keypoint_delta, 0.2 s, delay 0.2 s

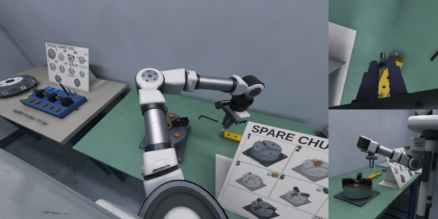R 314 443 347, 0 100 0, -22 0 97, 15. Base. Camera 613, 0 70 72, 100 0 0

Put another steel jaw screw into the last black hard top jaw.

R390477497510499526489499474
